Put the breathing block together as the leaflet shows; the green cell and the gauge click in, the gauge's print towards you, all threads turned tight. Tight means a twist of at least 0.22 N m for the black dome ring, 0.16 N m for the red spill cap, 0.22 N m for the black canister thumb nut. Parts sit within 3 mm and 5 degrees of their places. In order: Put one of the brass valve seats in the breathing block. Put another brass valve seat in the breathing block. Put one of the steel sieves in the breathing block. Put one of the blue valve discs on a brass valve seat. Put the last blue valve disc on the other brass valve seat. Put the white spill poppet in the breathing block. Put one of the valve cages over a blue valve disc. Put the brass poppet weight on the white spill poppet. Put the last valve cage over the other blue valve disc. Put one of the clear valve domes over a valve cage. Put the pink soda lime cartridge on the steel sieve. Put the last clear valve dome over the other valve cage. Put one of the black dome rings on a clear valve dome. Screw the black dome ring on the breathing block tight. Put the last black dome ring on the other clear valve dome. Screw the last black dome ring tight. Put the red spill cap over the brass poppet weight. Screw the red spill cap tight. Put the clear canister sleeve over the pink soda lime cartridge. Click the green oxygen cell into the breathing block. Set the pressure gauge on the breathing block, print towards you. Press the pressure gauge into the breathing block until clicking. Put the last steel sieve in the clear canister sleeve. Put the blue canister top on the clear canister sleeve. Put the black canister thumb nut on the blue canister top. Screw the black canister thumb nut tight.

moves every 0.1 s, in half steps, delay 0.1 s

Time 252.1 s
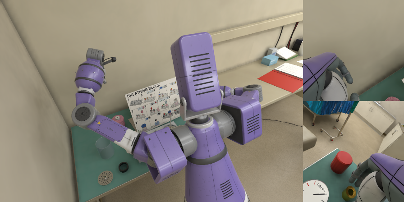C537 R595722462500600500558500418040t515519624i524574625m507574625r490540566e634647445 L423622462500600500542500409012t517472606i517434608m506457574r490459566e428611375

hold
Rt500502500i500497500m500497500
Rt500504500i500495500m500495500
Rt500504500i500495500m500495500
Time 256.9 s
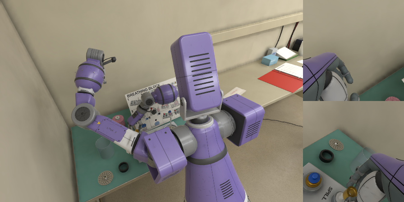C537 R463695429501600500410501456015t515529624i524559626m506559625r490543556e555642459 L422622462500600500542500409012t517472606i517434608m506457574r490459566e428611375

hold
hold
R500510500498500500500e500500500
R500522500496500498500
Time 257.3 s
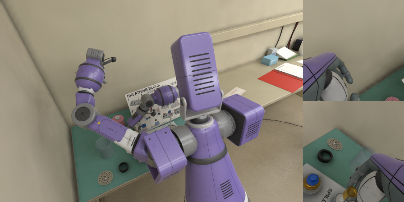C537 R462696428500600500410500457016t515528624i524560625m506559625r490543556e555642459 L423622462500600500542500409012t517472606i517434608m506457574r490459566e428611375

R500530500
R500530500
R500526500
R500524500
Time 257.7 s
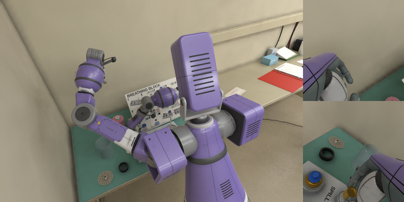C537 R462701428501600498410500457016t515528624i524560625m506559625r490543556e555645458 L423622462500600500542500409012t517472606i517434608m506457574r490459566e428611375

R500514500
hold
hold
Rt501506499i499496499m500498499
Rt500499500i500499500m500499500
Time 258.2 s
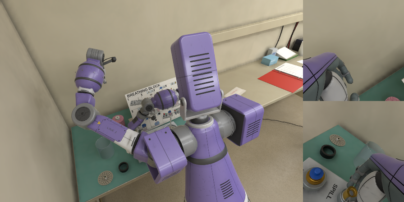C537 R462704428501600499410500457016t515528624i524560625m506559625r490543556e554647458 L423622462500600500542500409012t517472606i517434608m506457574r490459566e428611375

Ri500501500m500501500
Rt500499500i500502500m500502500
Rt500499500i500502500m500503500
Rt500497500i500503500m500503500
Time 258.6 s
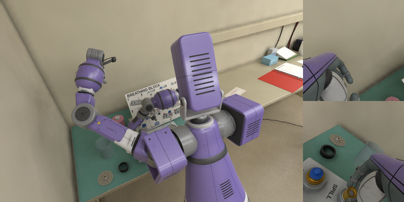C537 R462704428501600499410500457019t515526625i524561626m506560625r490543556e554647458 L423622462500600500542500409012t517472606i517434608m506457574r490459566e428611375

Rt500492500i500510500m500511500r500499504
Rt500494500r500499505
Rt500498500r500499506
Rr500499505
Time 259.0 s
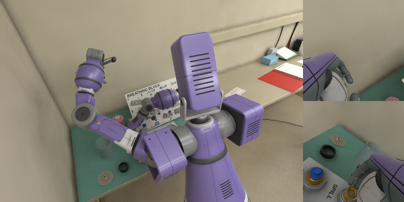C537 R462704428501600499410500457034t515520625i524570626m507570625r490542559e554647458 L423622462500600500542500409012t517472606i517434608m506457574r490459566e428611375

Rr500499505
hold
R500492500
R500476500
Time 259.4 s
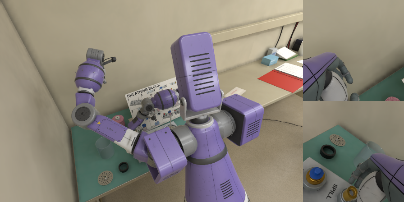C537 R462704428501600499410500457036t515521625i524572626m507572625r490540565e554647458 L423622462500600500542500409012t517472606i517434608m506457574r490459566e428611375

R500464500t500496500i500505500m500505500
R500462500t500494500i500507500m500507500
R500472500
hold
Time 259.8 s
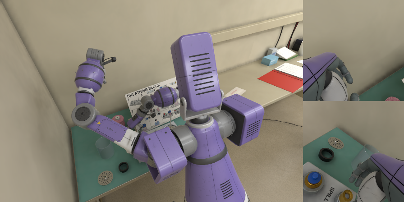C537 R462698428501600499410500457043t515518625i524576626m507576625r490540566e555644459 L423622462500600500542500409012t517472606i517434608m506457574r490459566e428611375

R500496500
hold
hold
B498498504
B492492514
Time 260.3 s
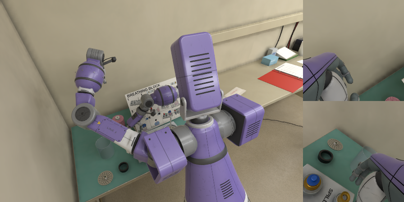C537 R462696428501600499410500457049t514515625i524579626m507579625r490540566e555643459 L423622462500600500542500409012t517472606i517434608m506457574r490459566e428611375

B483484528
B475475541
B470469550
B467466555
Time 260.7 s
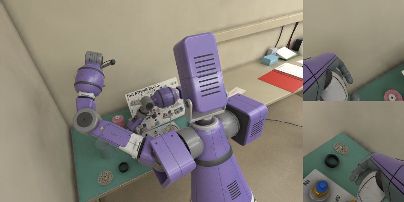C537 R465696420501600498413500451049t514515625i524579626m507579625r490540566e555643456 L422622451500600500548500412012t517472606i517434608m506457574r490459566e434611364

B467467555
B472471548
B477477539
B486486523
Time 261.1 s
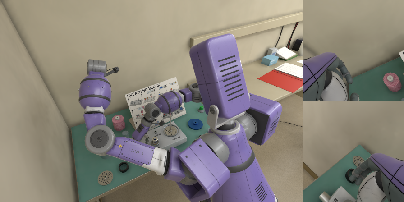C537 R474696401501600499421500438049t514515625i524579626m507579625r490540566e557643451 L428621425500600501561501421012t517472606i517434608m506457574r490459566e452611341

hold
hold
hold
hold
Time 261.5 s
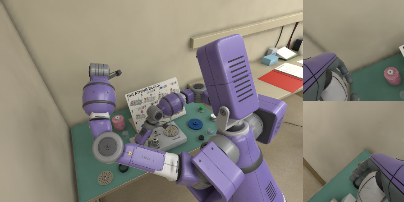C537 R477696396501600499424500435049t514515625i524579626m507579625r490540566e558643450 L430622418500600501564501423012t517472606i517434608m506457574r490459566e457611336

hold
hold
hold
hold
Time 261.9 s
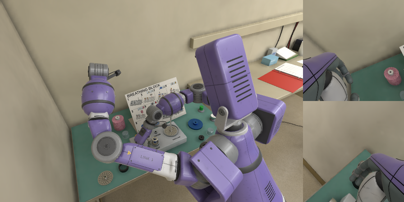C537 R477696396501600499424500435049t514515625i524579626m507579625r490540566e558643450 L430621419500600500564500423012t517472606i517434608m506457574r490459566e457611336

R500476500500504500500
R500448500500510500500
R500418504500516500500
R502400506500518500500
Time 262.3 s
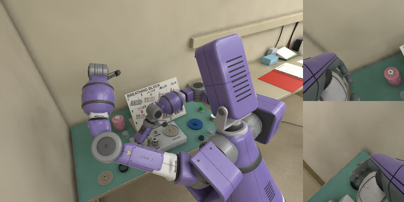C537 R477691396501600499422500438049t514515625i524579626m507579625r490540566e558640450 L430622419500600500564500423012t517472606i517434608m506457574r490459566e457611336

R504388512500520500500e510426508
R506384520500522500500
R509386532500524500500
R513390544500522500500
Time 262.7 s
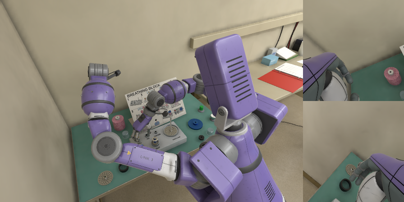C537 R478670399501600499414500449049t515515625i524579626m507579625r490540566e561627452 L430622419500600500564500423012t517472606i517434608m506457574r490459566e457611336

R517398560500522500500e536442511
R519410572500522498500
R524424588500522498500
R528438599500522500500
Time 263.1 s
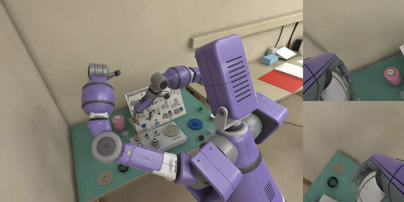C537 R481649410501600499407500464049t515515625i524579626m507579625r490540566e567615454 L430622419500600500564500423012t517472606i517434608m506457574r490459566e457611336

R530462605502522500500
R532474611502524500500e552490519
R532486613500524500500e554498519
R532494613500522500500e550504517
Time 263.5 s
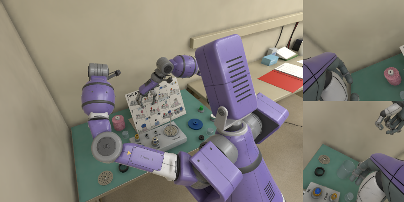C537 R487639431500600499402500479049t515515625i524579626m507579625r490540566e578613458 L430622419500600500564500423012t517472606i517434608m506457574r490459566e457611336

R534500615500522500500e546506515
R536502613502522498500
R538500611502522500500
R542500611502522500500
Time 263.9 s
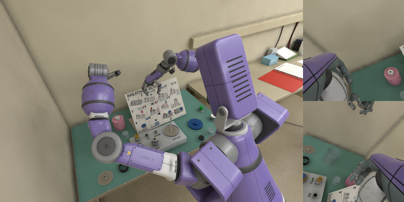C537 R494639455500600498400500495049t515515625i524579626m507579625r490540566e588614462 L430622419500600500564500423012t517472606i517434608m506457574r490459566e457611336

R546500613500524500500
R548500609500522500500
R552500605502522500500e528500505
R554500603502522498500e528498501
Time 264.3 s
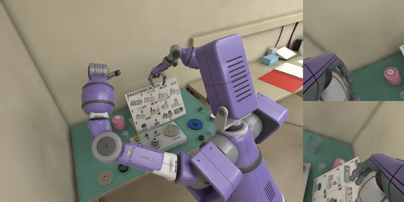C537 R503639478500600498401500511049t514515625i524579626m507579625r490540566e595616463 L430622419500600500564500423012t517472606i517434608m506457574r490459566e457611336

R556498603502522500500e522496502
R560500603500522500500
R564504599500522500500
R566504599502524500500
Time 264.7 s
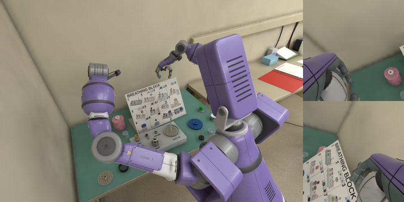C537 R514638499500600499403500526049t515515625i524579626m507579625r490540566e600616464 L430621419500600500564500423012t517472606i517434608m506457574r490459566e457611336

R566510597502524500500
R566522593502522498500
R562544589502522498500
R556564579500522500500
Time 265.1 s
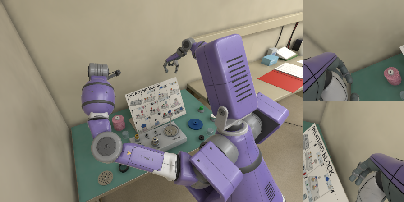C537 R528641519500600499409500542049t514515625i524579626m507579625r490540566e601617464 L430622419500600500564500423012t517472606i517434608m506457574r490459566e457611336

R547582567500522500500e514530504
R541594555502524500500
R533606543502524498500
R525612536502522500500
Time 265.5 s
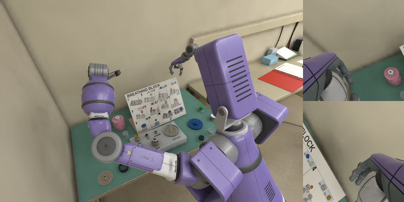C537 R538656533500600499417500555049t514515625i524579626m507579625r490540566e603623465 L430622419500600500564500423012t517472606i517434608m506457574r490459566e457611336

R517614526500522500500
R512616520500522500500
R508616514502522500500e506542500
R508620510502522500500
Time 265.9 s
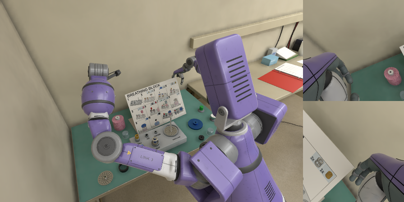C537 R542679539500600499427501568049t514515625i524579626m507579625r490540566e606634466 L430622419500600500564500423012t517472606i517434608m506457574r490459566e457611336

R504614504500522500500
R502606502500520500500
R500588500500516500500
R500564500502512500500
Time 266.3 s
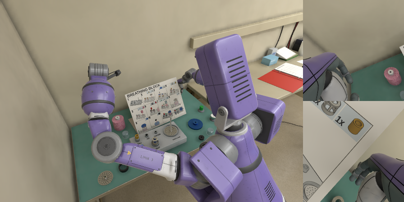C537 R543703541500600499438501578049t514515625i524579626m507579625r490540566e605643465 L430622419500600500564500423012t517472606i517434608m506457574r490459566e457611336

R500532502
R500512500
hold
hold
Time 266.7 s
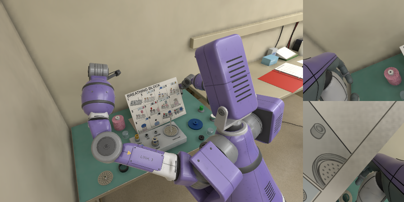C537 R543712541500600500442500582049t514515625i524579626m507579625r490540566e603647465 L430622419500600500564500423012t517472606i517434608m506457574r490459566e457611336

R504510500
R506522502
R506534502
R502538500
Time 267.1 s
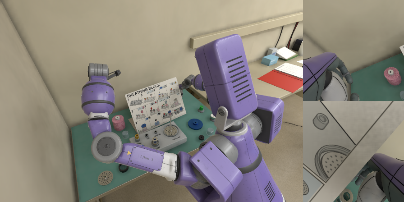C537 R544714541500600500442500582049t514515625i524579626m507579625r490540566e603648465 L430622419500600500564500423012t517472606i517434608m506457574r490459566e457611336

R502536500
R502530500
R500516500
R500508500
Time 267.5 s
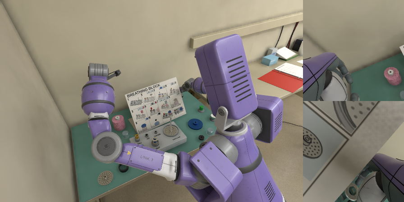C537 R544721541500600500442500582049t514515625i524579626m507579625r490540566e600652464 L430622419500600500564500423012t517472606i517434608m506457574r490459566e457611336

hold
R500500500t500505500i500496500m500497500
Rt500507500i500491500m500491500
Ri500489500m500488500
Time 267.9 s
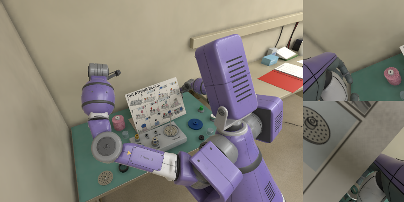C537 R544722541500600500442500582047t515516625i524578626m507578625r490540566e600653463 L430622419500600500564500423012t517472606i517434608m506457574r490459566e457611336

Rt500505500i500493500m500495500
Rt500504500i500496500m500496500
Rt500504500
Rt501503499i499496499m500497499
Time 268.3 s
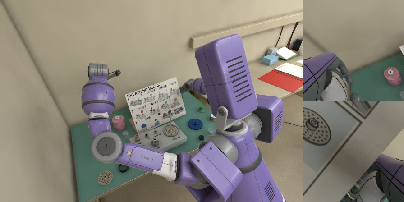C537 R544722541500600500442500582030t515523625i524568626m507569626r490540566e600653463 L430622419500600500564500423012t517472606i517434608m506457574r490459566e457611336

Rt501507498i499494498m500496498r500500498
R500496500t501507498r500500497
R500476500500496500500t501508498m500496499
R500450500500492500500r500500497e516470508
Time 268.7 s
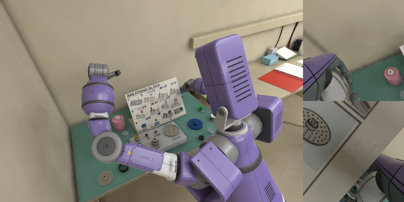C537 R544721541500600500442500582026t515525624i524565625m506567625r490540564e600653463 L430622419500600500564500423012t517472606i517434608m506457574r490459566e457611336

R500422500500486500500t500509498i499496499m500495498r500500497e522456510
R500400500500482500500
R502388498498480500500m499494498r500500497
R502384496498478500500t501509498
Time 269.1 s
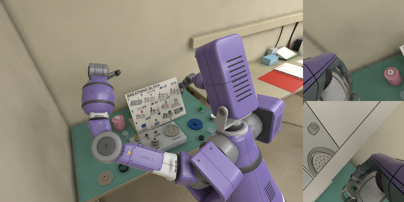C537 R544707541500600500435500576025t515526624i523564625m507567625r490541560e604645465 L430622419500600500564500423012t517472606i517434608m506457574r490459566e457611336

R504380494500476500500t501510498i500495499r500501497
R506382492500476500500m500494498
R508384490500478500500
R510386488498478500500r499501499e500448500
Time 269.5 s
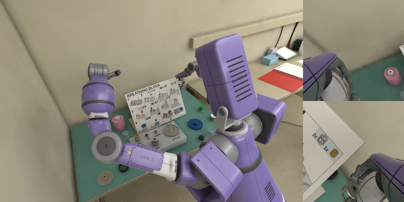C537 R545683540500600500424500565025t515526624i524564625m506566625r490541557e608636466 L430622419500600500564500423012t517472606i517434608m506457574r490459566e457611336

R516382484498478500500e502444498
R518386478500478500500t501508498i499497499m500495498r500501499e504448498
R525386471500476500500
R529398463500476500500t501507499i499497500m500496499
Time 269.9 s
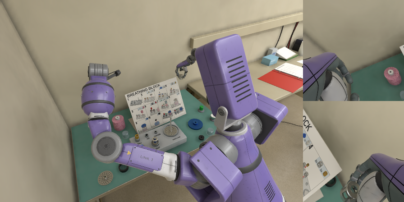C537 R548659536500600500415500552025t515525624i524564625m506566625r490542556e609625466 L430622419500600500564500423012t517472606i517434608m506457574r490459566e457611336

R541408451498478500500t501509498m500495498
R551422437498478500500t501510498i499496499
R562452423498478498500t500508498
R564476413500478500500t500506499i500497499m500496499e604506476
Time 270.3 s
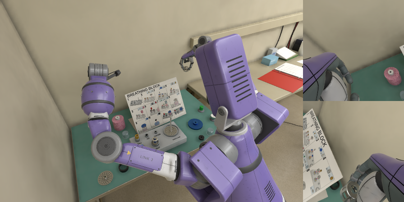C537 R556640527500600500407500537025t515525624i524564625m506566625r490543556e617619464 L430622419500600500564500423012t517472606i517434608m506457574r490459566e457611336

R554492399498478500500t500505499i500498500m500497499r500500501e599518470
R536498389498476500500t501506499e585518470
R504502386498476500500
R478502386498476500500t500505499r500500501
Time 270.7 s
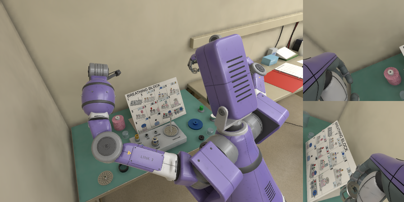C537 R567637507500600501402500522025t515525624i524564625m506566625r490543556e637622459 L430621419500600500564500423012t517472606i517434608m506457574r490459566e457611336

R450504393496478500500t500504499m500498499
R434502401496478500500t500503499i499499499r500499502
R420502410498476500500t500502500r500499502
R414500416498476500500t500505499r500499502e456486519
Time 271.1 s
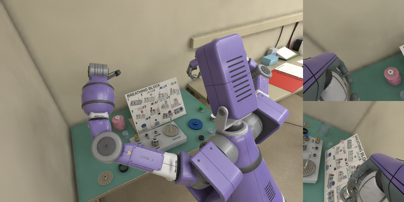C537 R559637486500600501400500506026t515525624i524564625m506566625r490542558e640623457 L430622419500600500564500423012t517472606i517434608m506457574r490459566e457611336

R412502422498478500500t501509499i500497500m500496499e450480519
R408500422498478500500t501511497i500496499m500495498r500501499
R408502424500478500500t501511498i499494499m500494498r500501498
R409498426500476502500t500508499i499494499m500497500r500501497
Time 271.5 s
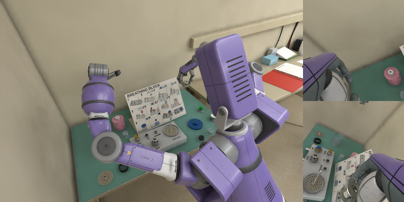C537 R541637469501600500401501490023t515526624i524565625m506564624r490542559e630620461 L430622419500600500564500423012t517472606i517434608m506457574r490459566e457611336

R411500426500476502500t500506499i499495499m500499500
R411502426498478500500t500505499i500496499e416482510
R411502426500478500500t501503499i500497499m500501500r500499501
R411502426500478502500t501503499r500499503
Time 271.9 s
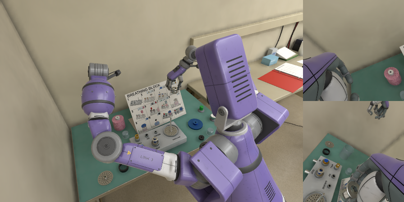C537 R523637453501600500404501473023t514526624i524565625m506564625r490543556e613617464 L430622419500600500564500423012t517472606i517434608m506457574r490459566e457611336

R411506426500478502500t501502500r500499504
R409512426500478500500t501502500i499498500e400490488
R413518428500478500500t501502500r500499503e408498484
R415528428500478502500t501502500e408506480
